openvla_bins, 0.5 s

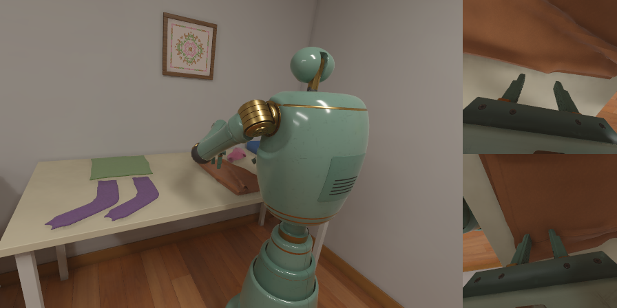R 186 162 1326, -11 94 31, -53 -32 79, 36. L -87 58 1309, -11 94 32, 52 33 -79, 58. Base. Camera 564, 11 -94 -31

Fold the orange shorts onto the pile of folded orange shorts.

127 127 130 128 128 127 50 128 128 128 128 128 128 135 128 128 128
